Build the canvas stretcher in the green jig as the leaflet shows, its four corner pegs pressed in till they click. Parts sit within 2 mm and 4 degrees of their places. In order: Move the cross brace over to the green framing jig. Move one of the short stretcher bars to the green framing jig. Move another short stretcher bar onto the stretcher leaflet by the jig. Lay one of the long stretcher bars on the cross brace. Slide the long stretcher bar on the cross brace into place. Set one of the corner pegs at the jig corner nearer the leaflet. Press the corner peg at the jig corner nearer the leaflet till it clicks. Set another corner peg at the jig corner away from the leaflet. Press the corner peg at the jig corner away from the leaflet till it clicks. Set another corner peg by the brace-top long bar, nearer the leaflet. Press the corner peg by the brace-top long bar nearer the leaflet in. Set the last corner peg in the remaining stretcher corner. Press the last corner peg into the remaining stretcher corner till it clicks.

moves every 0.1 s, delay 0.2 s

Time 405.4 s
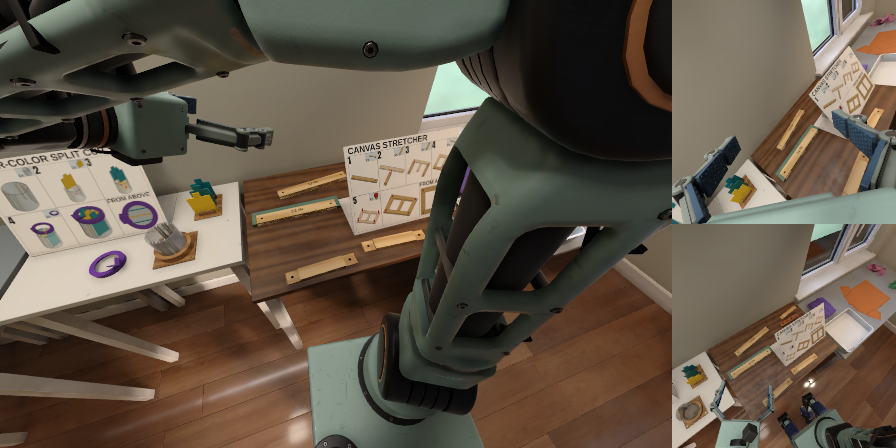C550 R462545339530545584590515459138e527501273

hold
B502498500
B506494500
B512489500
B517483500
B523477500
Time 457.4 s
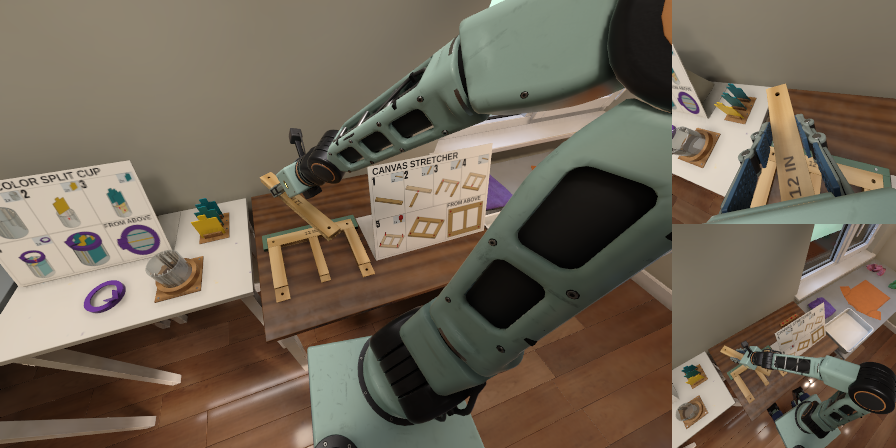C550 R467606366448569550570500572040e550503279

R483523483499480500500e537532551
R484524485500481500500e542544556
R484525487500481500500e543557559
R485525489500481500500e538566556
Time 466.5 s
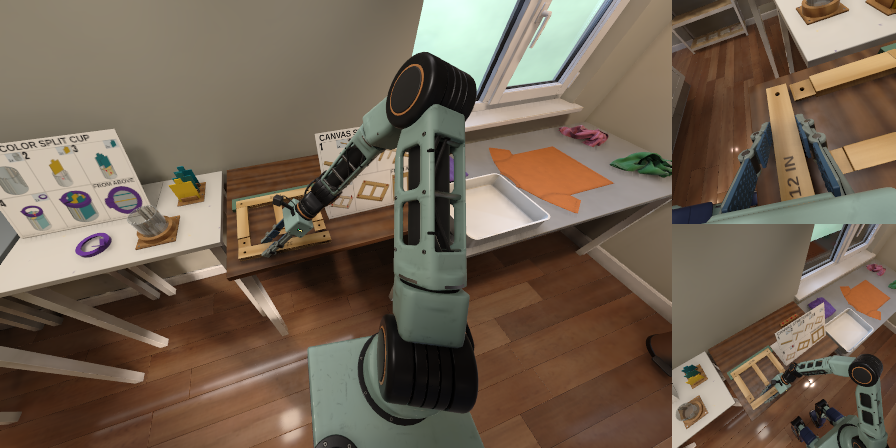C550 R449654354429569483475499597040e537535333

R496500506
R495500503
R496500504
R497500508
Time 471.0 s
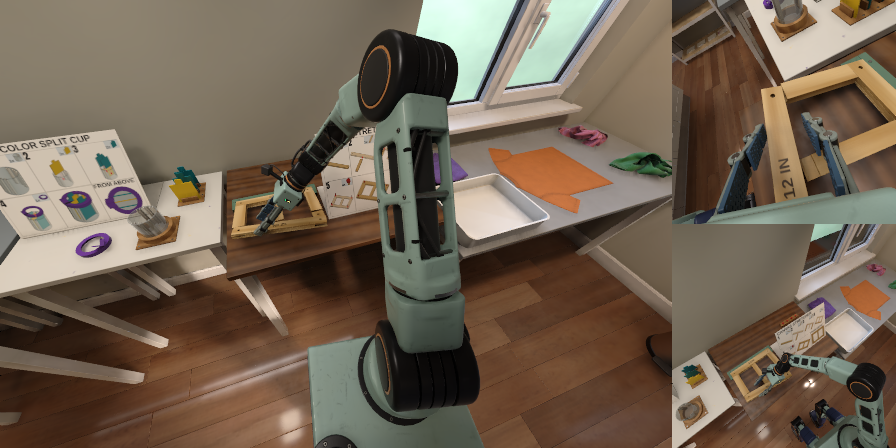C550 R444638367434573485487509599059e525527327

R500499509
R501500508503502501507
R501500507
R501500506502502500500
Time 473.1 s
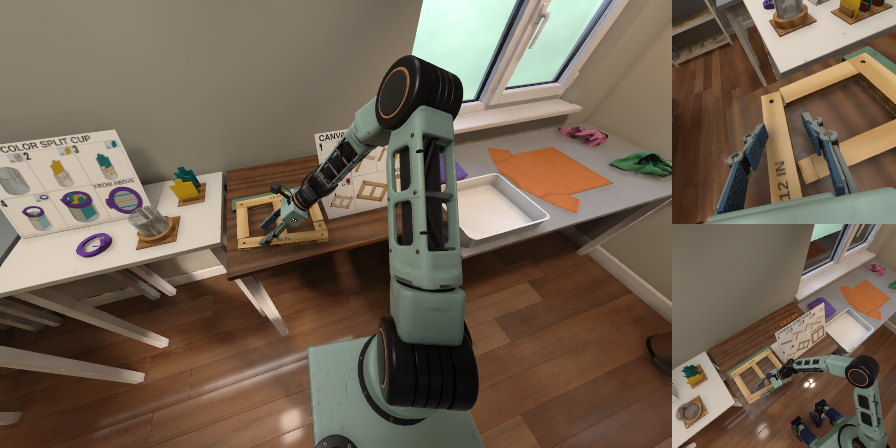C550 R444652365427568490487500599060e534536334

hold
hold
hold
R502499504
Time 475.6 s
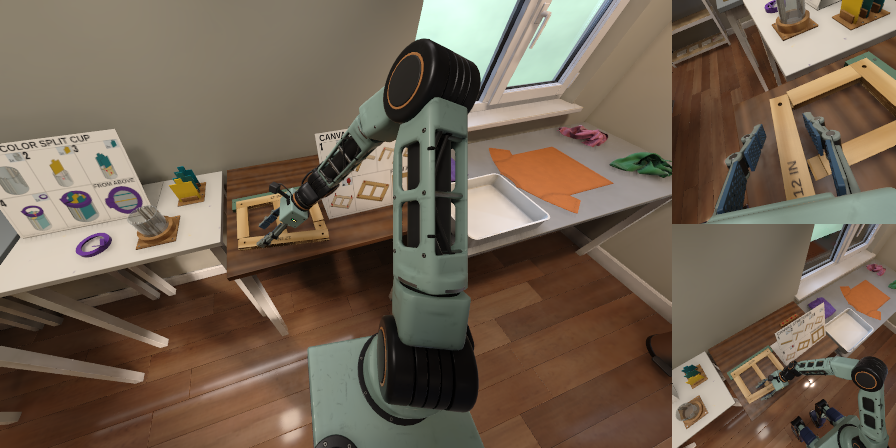C550 R445648362428569492488498599064e535531330

R501508500
hold
hold
R500500500500500500460
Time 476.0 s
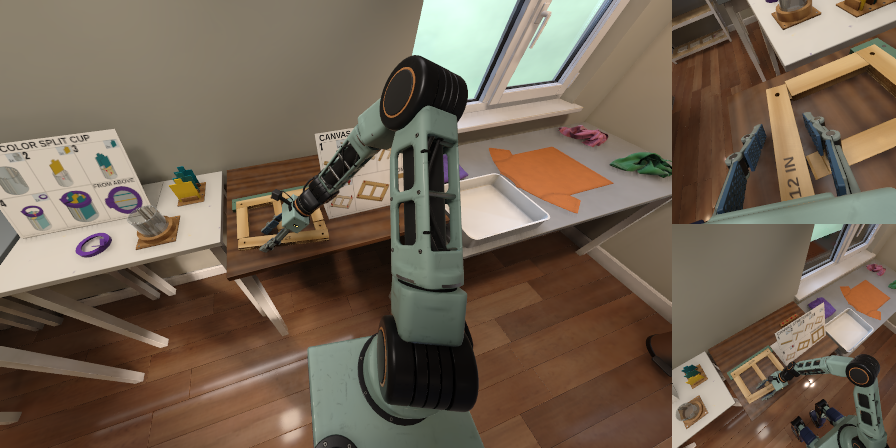C550 R446655362428569491486499599064e535536334

R499500500500500500460
R500500500500500500460
R500500500500500500460
R500500500500500500460
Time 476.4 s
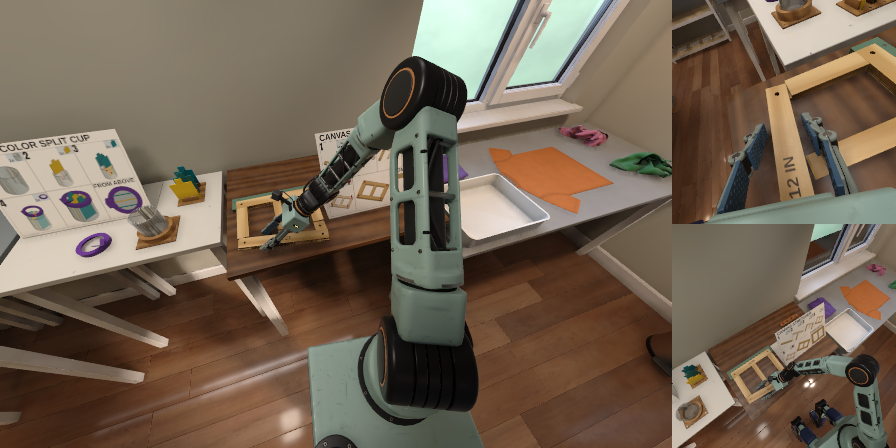C550 R446655362428569491487499599053e535536334

hold
hold
R500500498500499500500
R501500496500498500500
R501500494500496500500
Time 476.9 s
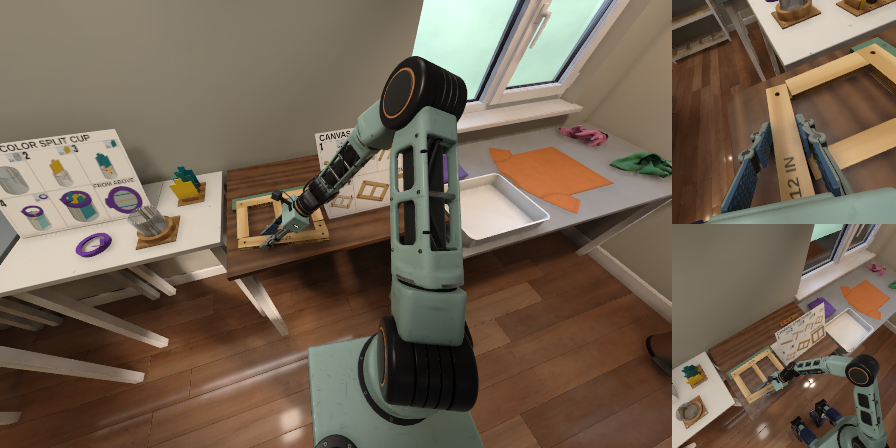C550 R446655362428569491487499599040e535536334

R501500493500496500500
R501500493500496500500
R502500492500496500500
R502500494500496500500
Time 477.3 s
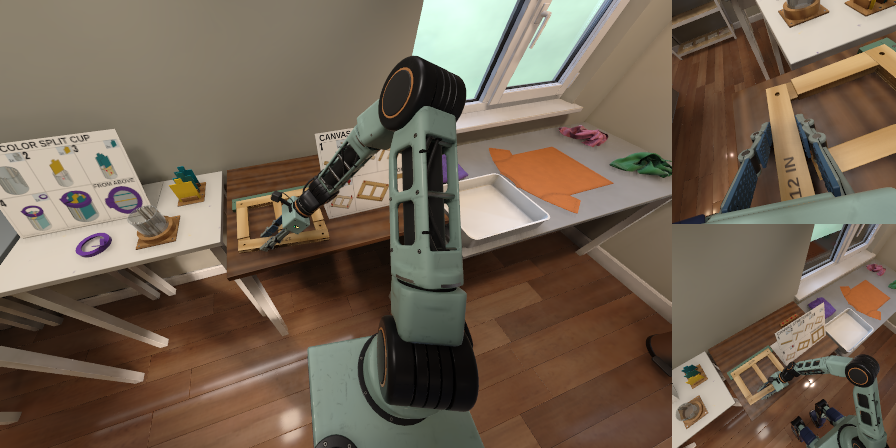C550 R446655359429569488482499598040e535536334

R501500495500497500500
hold
hold
hold
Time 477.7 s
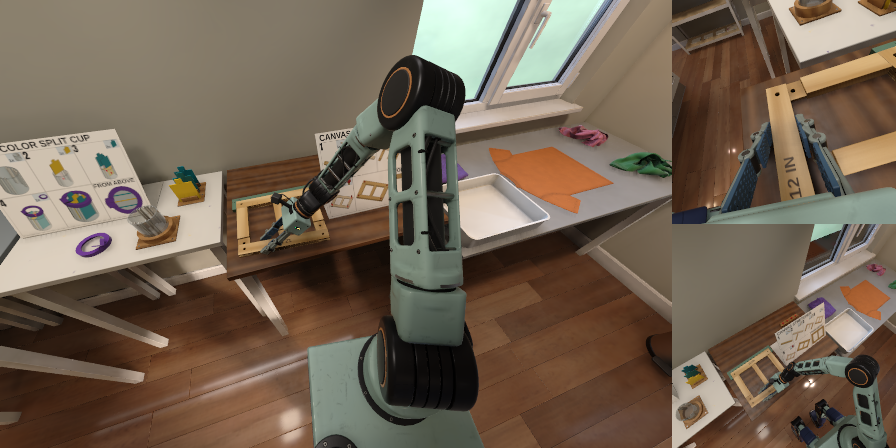C550 R447655357429569484477498597040e534535333

R499500500500499500500
R498500501
R498500503
R499500505
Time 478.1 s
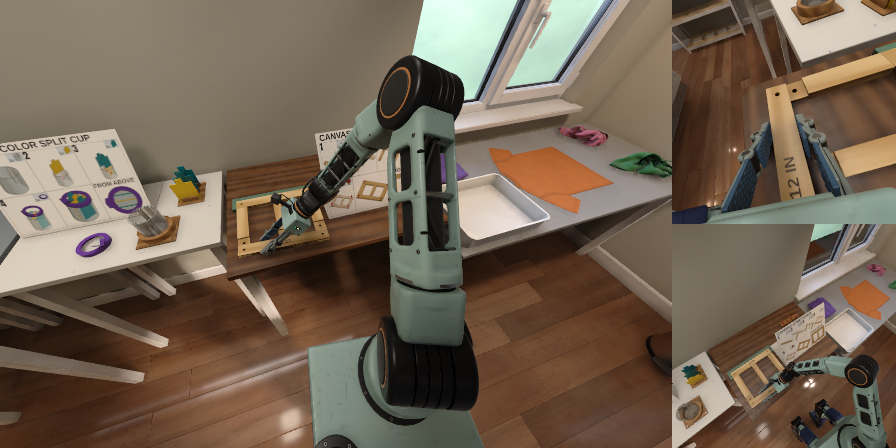C550 R446655356430569483476498597040e534536333

R499500507
R498500507
R499500504500499500500
hold
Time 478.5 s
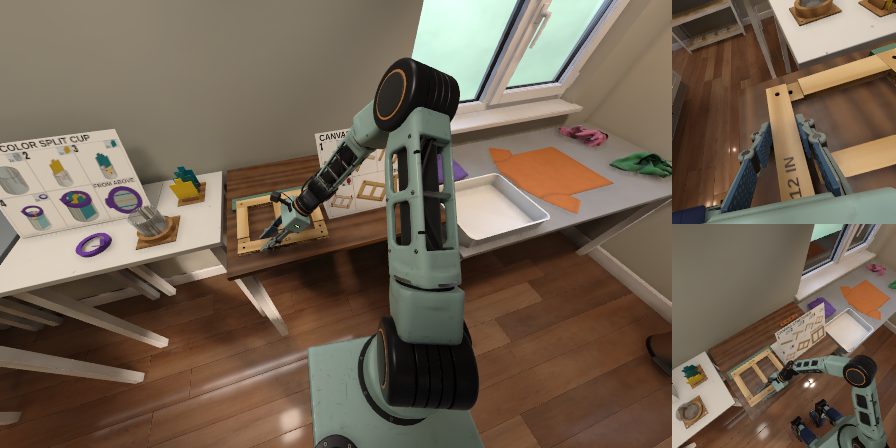C550 R446655359430569483476498597040e533536334

R500500501
hold
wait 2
R499500502
R498500503
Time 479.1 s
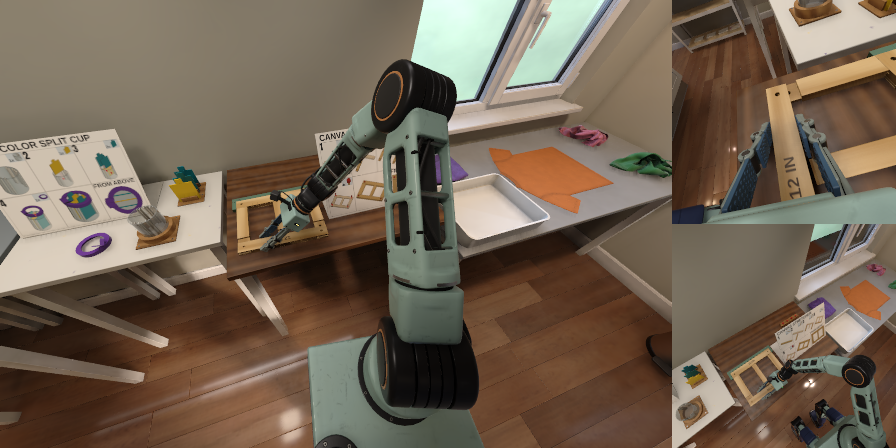C550 R446655359430569483475498597040e532537334

R499500503500501499500
R500500503
R500500502500500500500
R500500502
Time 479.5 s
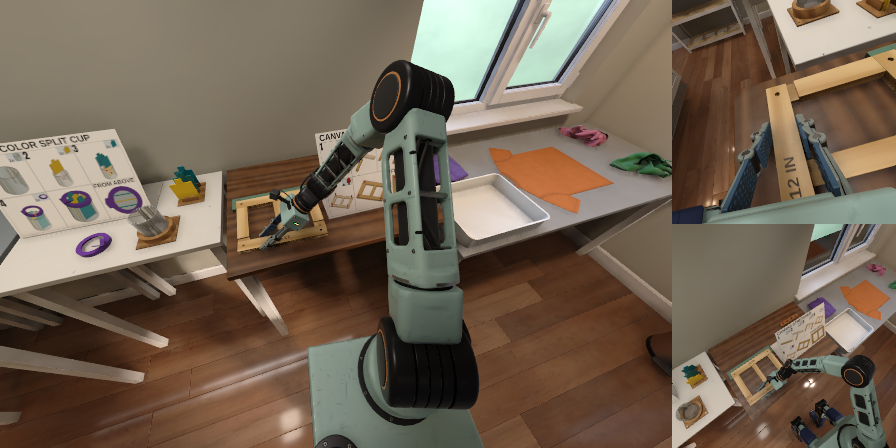C550 R445655361430569483475499597040e532537334

R500500504500499500500
R499500504
R499500502500499500500
hold
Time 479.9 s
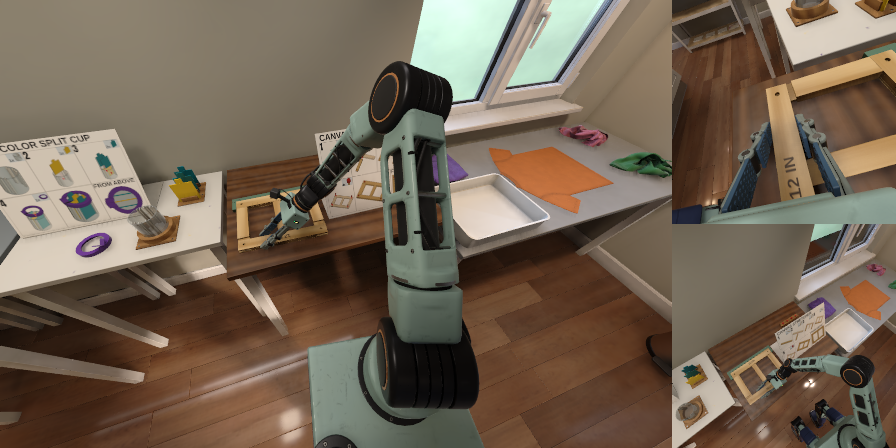C550 R445655362430569483475499597040e531537335

hold
R499500504500499500500
R498501507500498500500
R497501508
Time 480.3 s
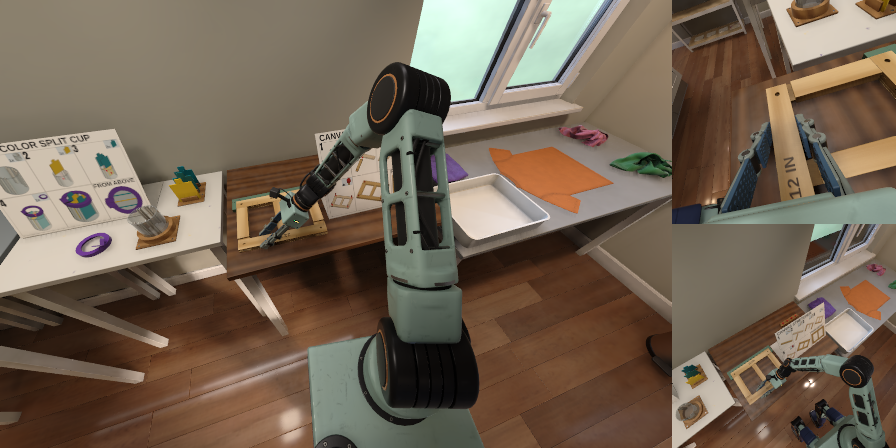C550 R445655362430569482474498596040e531538335

R498500506500499500500
R499500505
hold
R499501502
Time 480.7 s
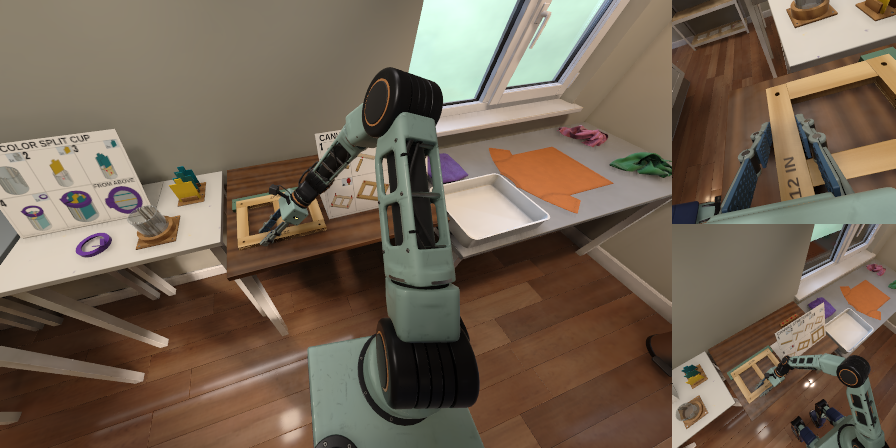C550 R444655365430569480471499596040e529539336

hold
hold
R499500502500500500518
hold
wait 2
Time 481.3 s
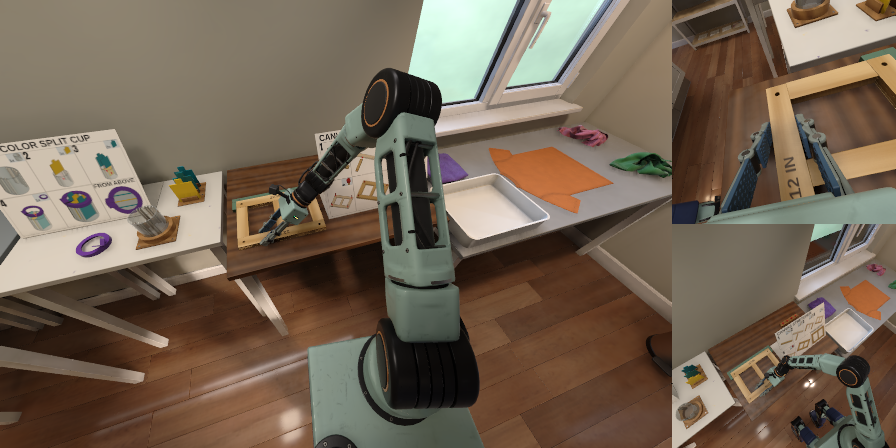C550 R444655365431569480471499596040e529539336

hold
hold
R500495500
R500485500
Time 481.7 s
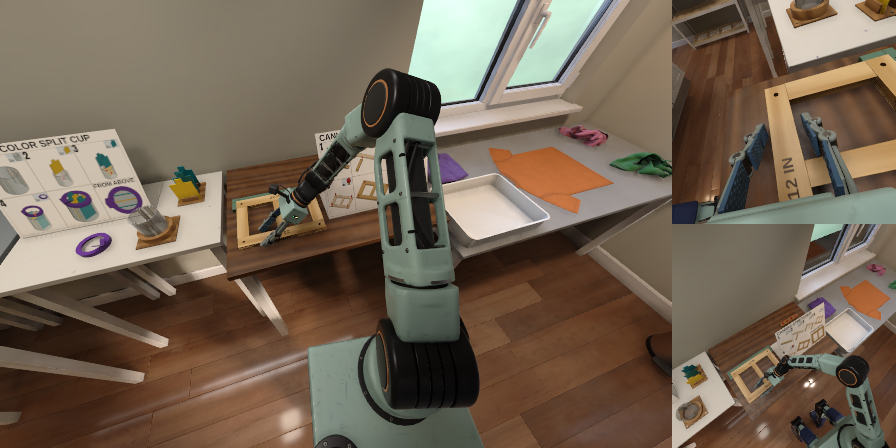C550 R444655366431569480471499596058e529540336

R499473501500502499477
R498464501500505498500e501473478
R494458501500508498500
R489454502501509497500
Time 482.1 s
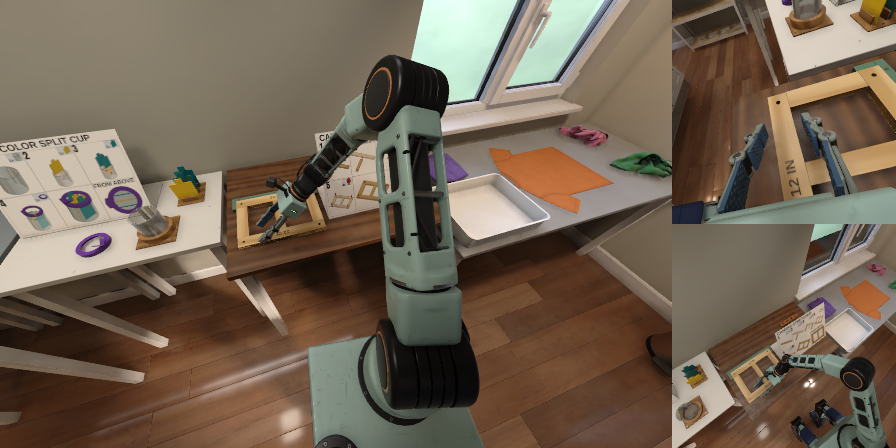C550 R443646366431570482474499596055e528535333

R481454504500510497500
R473457505500511497500
R465466508500511498500
R458477510500512498500
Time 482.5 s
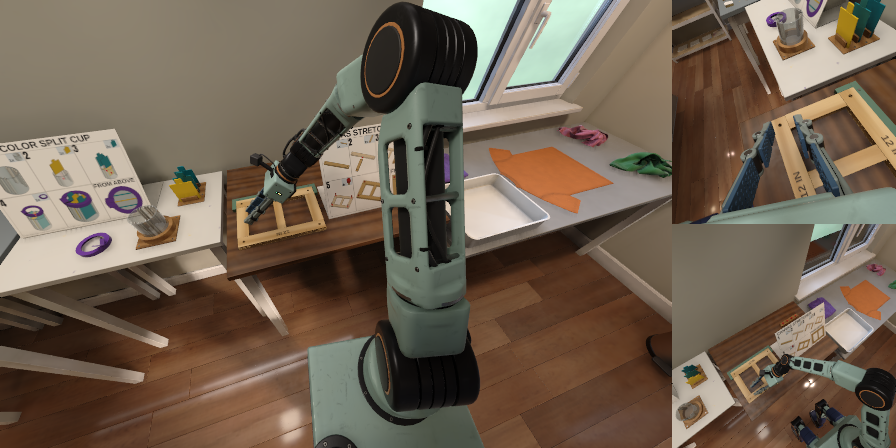C550 R437626367431572492488499599035e526521319

R453489512500513498500
R451499513501513498500
R453511515501513498500
R456521517501515498500
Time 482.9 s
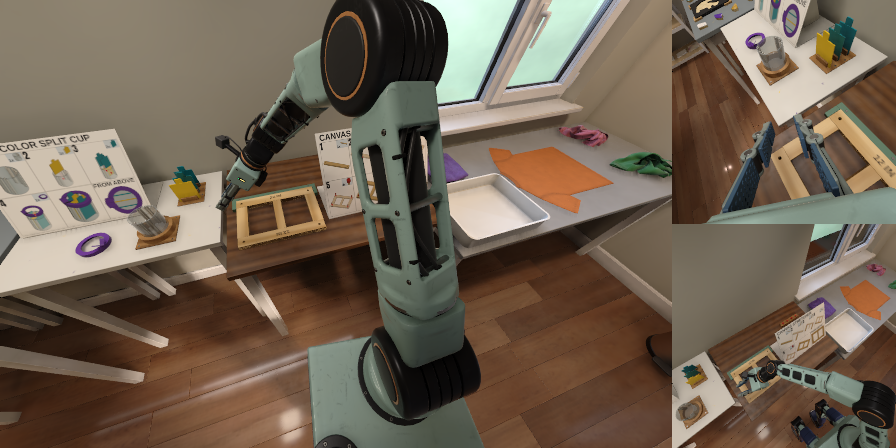C550 R418617371433574504506500600035e515518312

R465531520501515499500
R475538522500515499500
R492542524500516499500
R510540522501516499500
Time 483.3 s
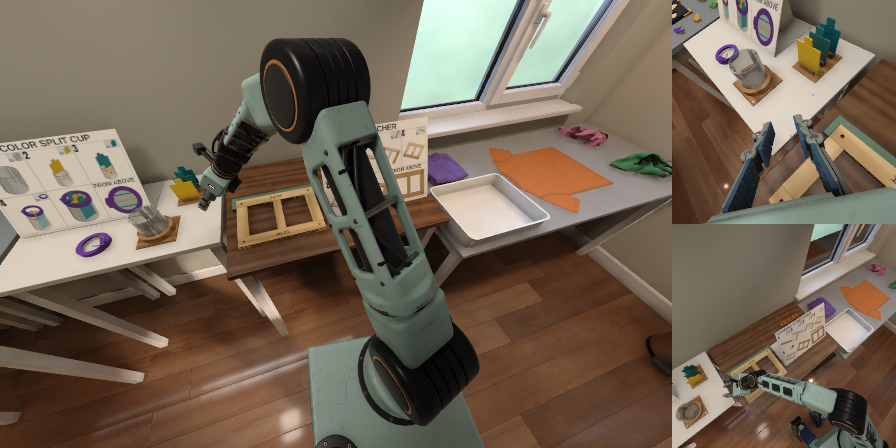C550 R401627379437576517526500596035e499525314

R521533519501515500500
R523523514500511500500
R517514509500507500500
R508506503
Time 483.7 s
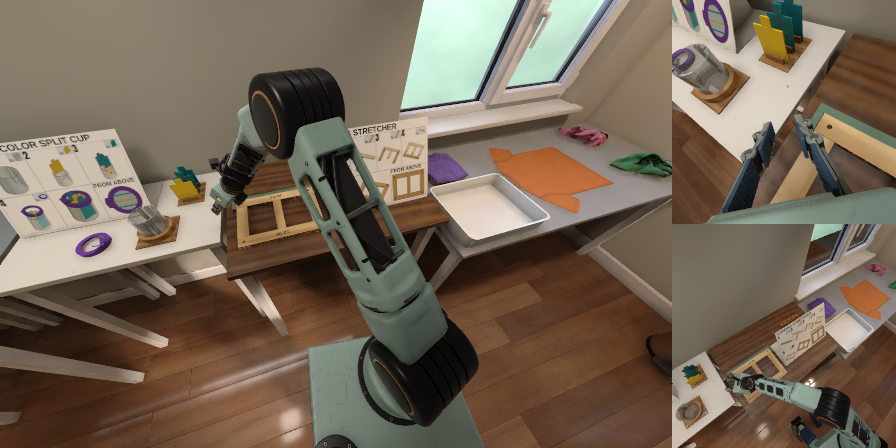C550 R404642387443576530547500588035e493533318

hold
hold
hold
B502501501
B510504501
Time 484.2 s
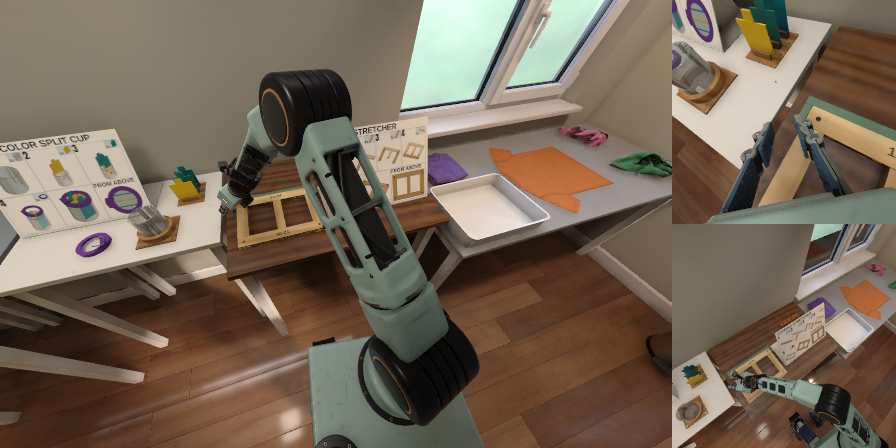C550 R408644389444576533550500586035e495534320

B523507500
B535511500
B545515501
B553518501
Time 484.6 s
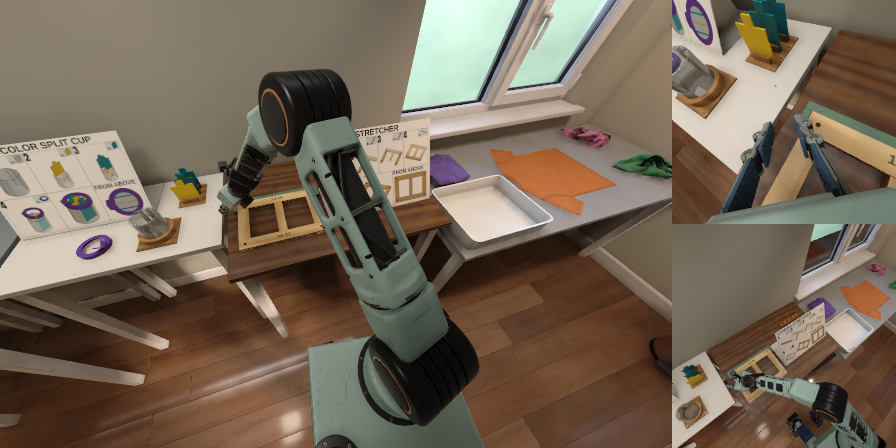C550 R408644389444576533550500586035e495534321

B558519500
B560519500
B561519501
B557519501
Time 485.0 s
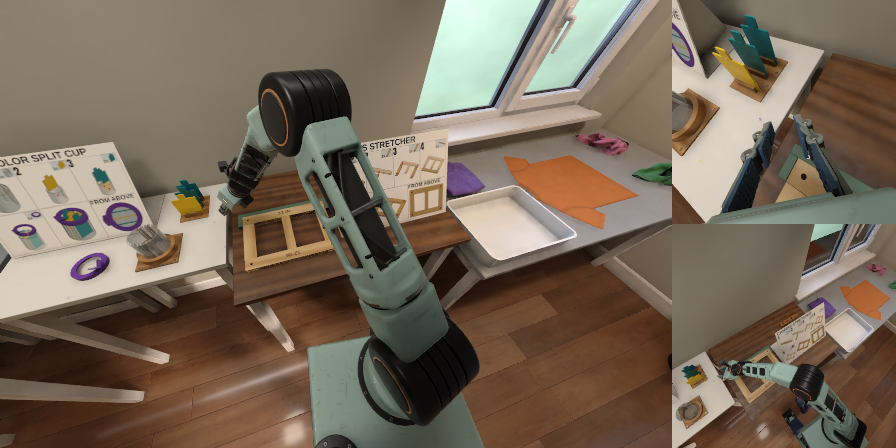C550 R408644389444576533550500586035e495534320

B552517501
B545515500
B536512500
B524508500
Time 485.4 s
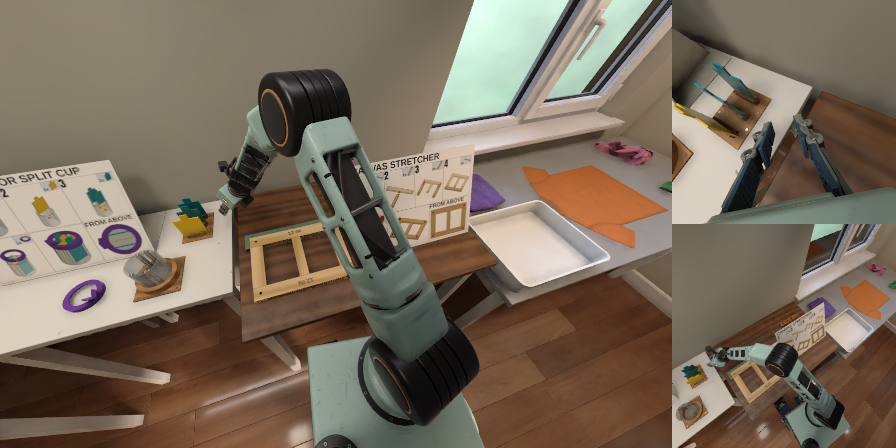C550 R408645389444576532550500586035e495534320

B512504500
hold
hold
hold
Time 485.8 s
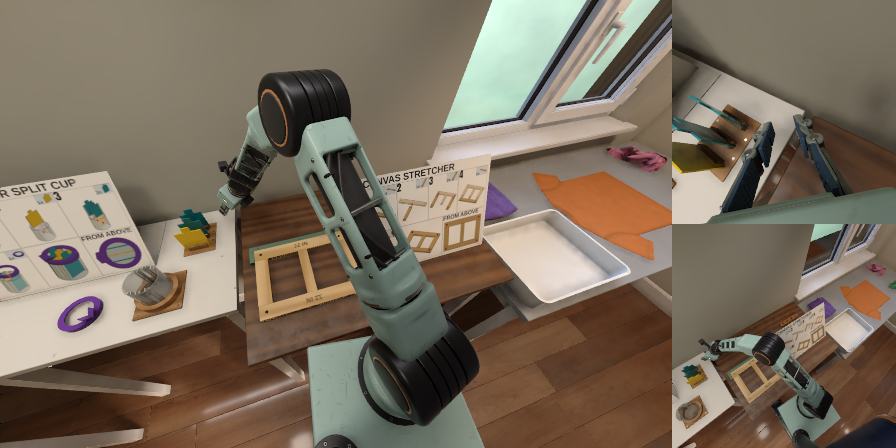C551 R408645389444577532550500586035e495534320

hold
hold
R512505504500505500500
R526511509500510500500
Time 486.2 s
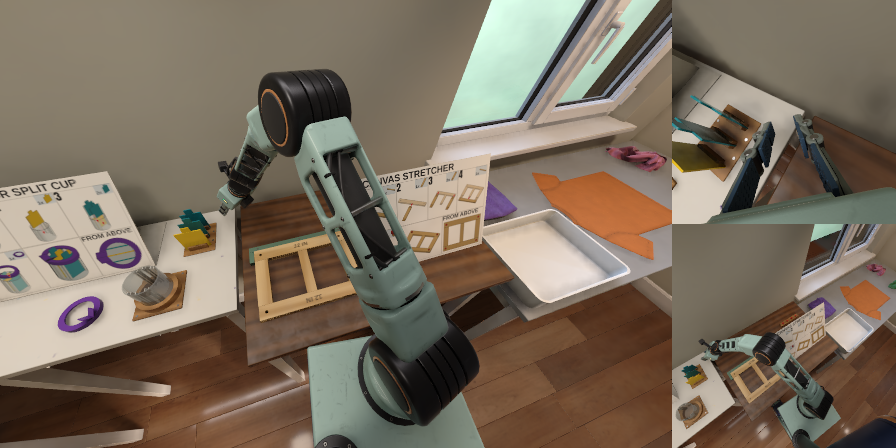C550 R408644389444576533550500586035e495534320

R538512512500514500500
R546512513500517500500
R550510512500518500500
R550508511500518500500
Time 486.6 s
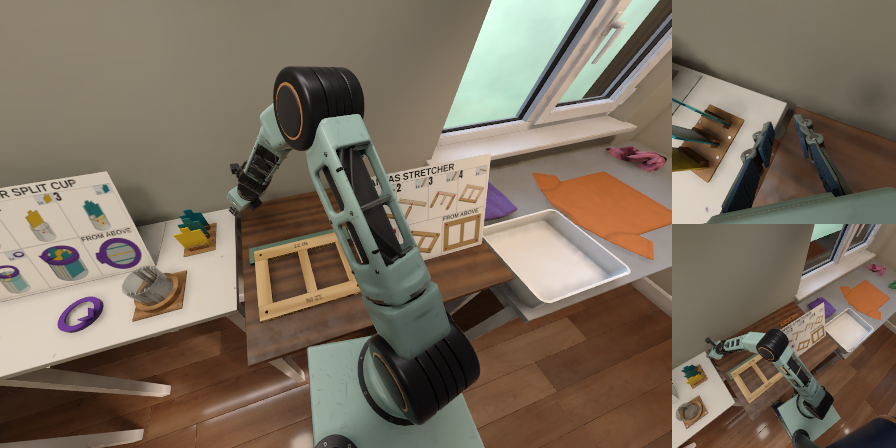C550 R418648392449576540561500579035e501533323

R549506510500519500500e519495502
R549505509500519500500e514494499
R548502509500519499500e512493498
R549502509500519499500e511493497
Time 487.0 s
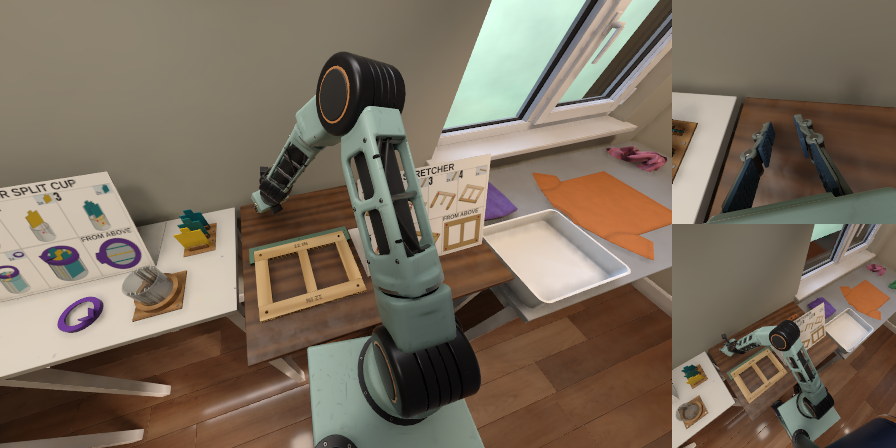C550 R440652397462576552581500558035e513532327

R547501507500519500500
R546500507501519500500
R544498507501519499500
R544498506501519499500
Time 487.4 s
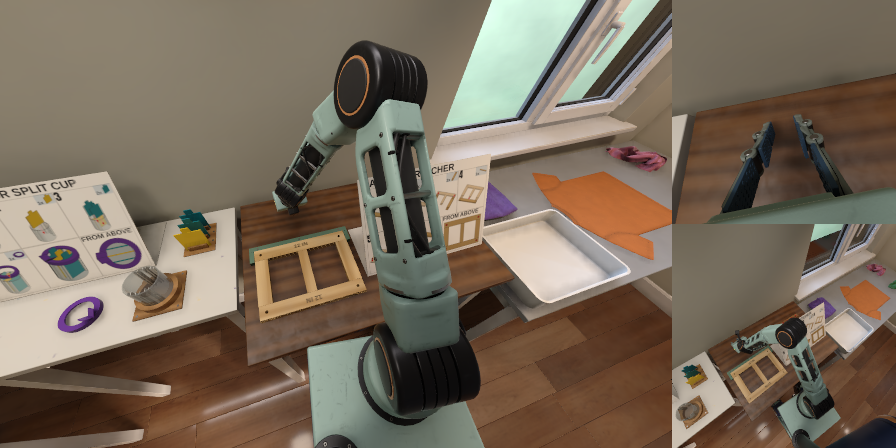C550 R461653401478576561594501533035e519530327

R543498506501519499500
R543497506501519499500
R542497505501519499500
R542496505501519500500
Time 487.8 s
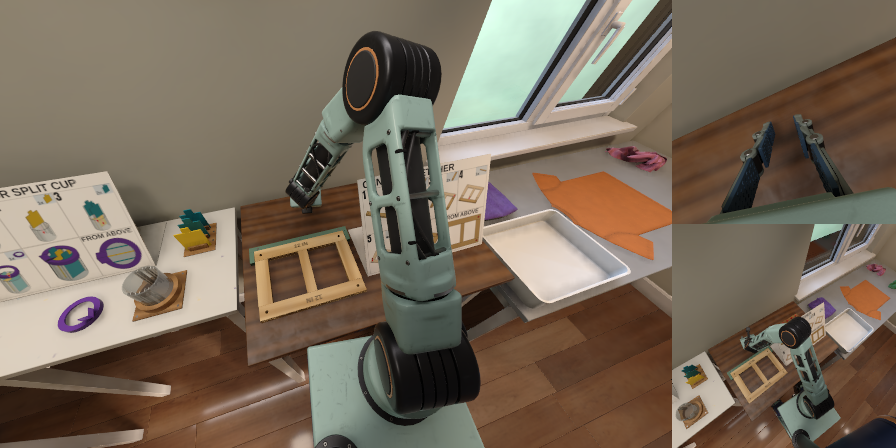C550 R481652404496575566600500506035e521527325

R541496505502520499500
R541495505502520499500
R538495504501519499500
R540494505501519499500
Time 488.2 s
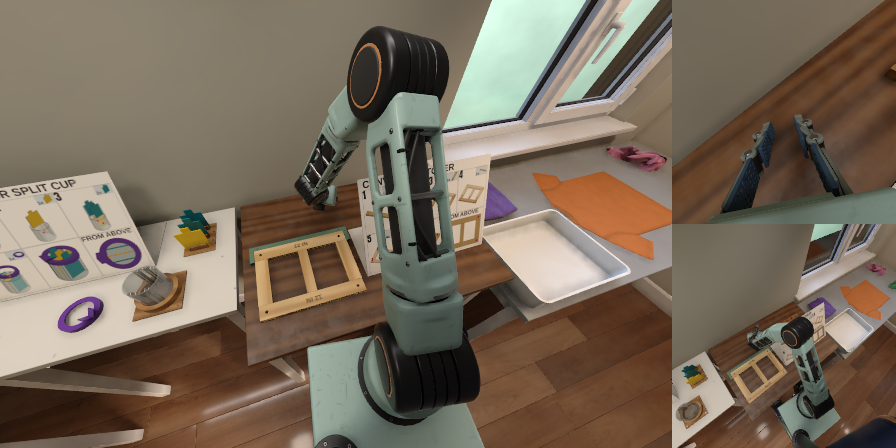C550 R499650406515574566597500477035e522526324

R537495504501519499500e505503504
R538495504502519498500e506505506
R537495503502519498500
R537494503502519498500
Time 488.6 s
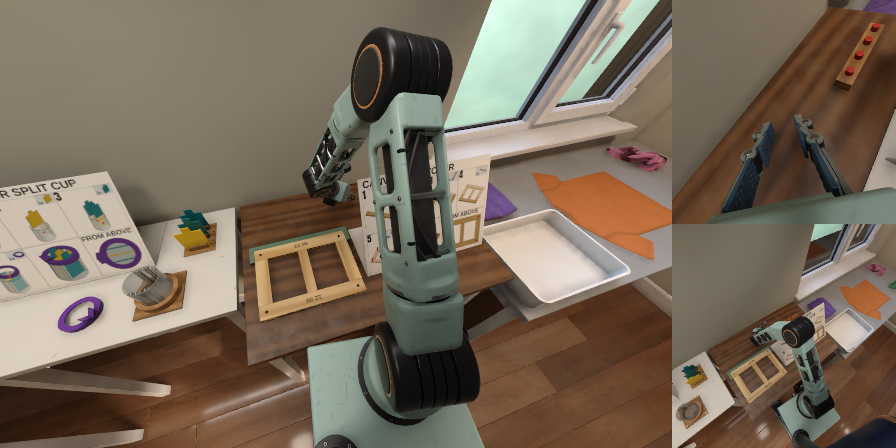C550 R516648407534573560587501450035e524526325

R537494503501519498500
R535494503501518498500
R534493503501518498500
R535493503501519498500
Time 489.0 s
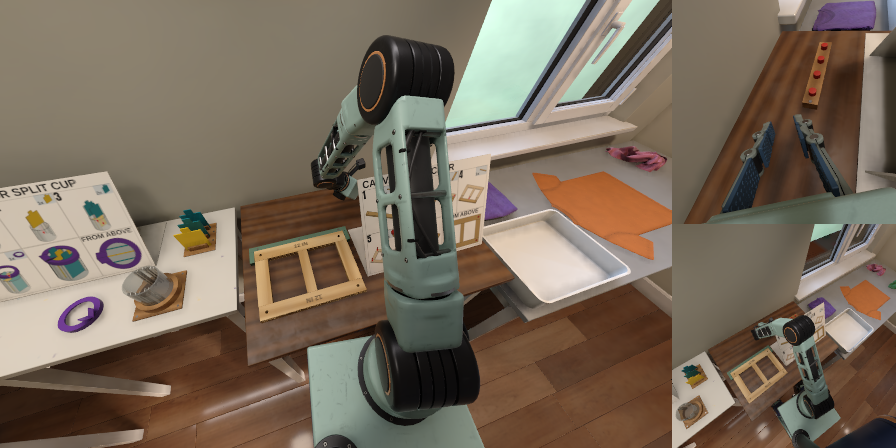C550 R533646409551570549569500427035e526529327

R534493503501519498500
R531493502501517498500
R525495502501514498500
R518496502501510498500
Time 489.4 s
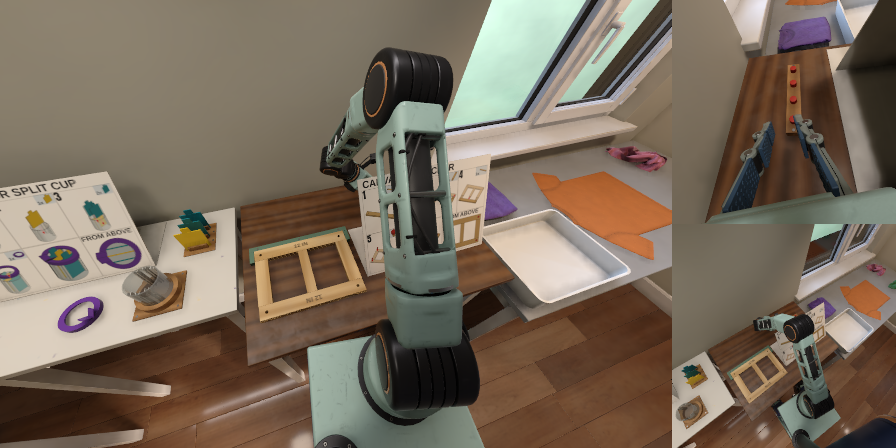C550 R547643410565569533546500411035e528532330

R509498501501505499500
hold
hold
hold
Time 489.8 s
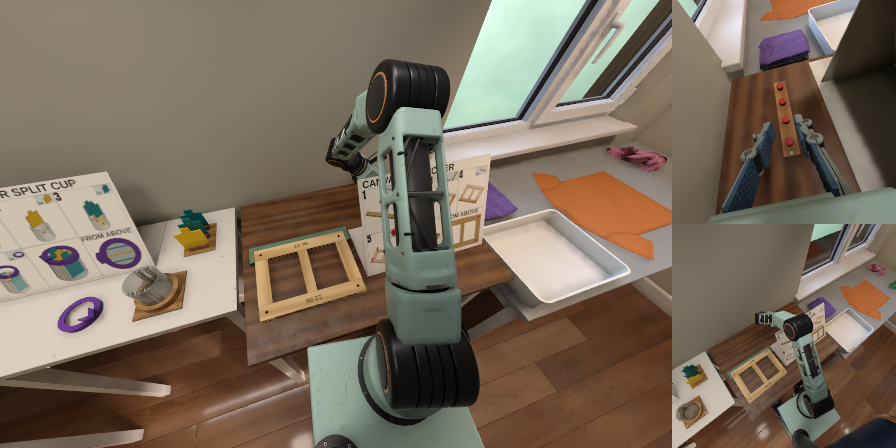C550 R556641410570567523531500405035e529535333

hold
hold
hold
R500500501
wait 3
